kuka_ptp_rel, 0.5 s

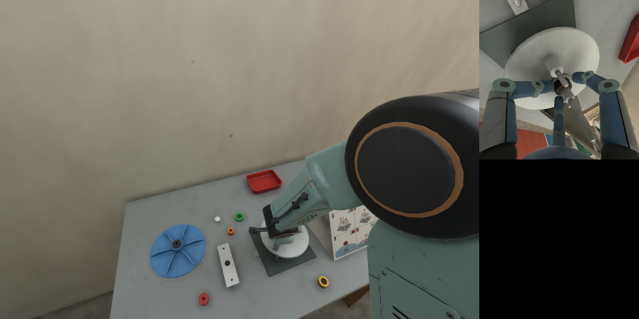R joints -12 16 135 -84 22 128, 410 1 102, 37 -27 -89, 71 -53 46, 38, tips 0 -18 133, 27 16 147, -28 16 146. Torso joints 278. Base. Camera 58 200 721, 79 -9 -61, -12 -99 0

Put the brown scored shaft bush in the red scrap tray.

PTP_REL {A1 0.26, A2 0.03, A3 0.33, A4 -1.12, A5 -0.17, A6 0.96}
GRIP(36.0)
SET_index({index_x -3.1, index_y -1.1, index_z 1.4})
SET_middle({middle_x 3.7, middle_y -2.1, middle_z 1.0})
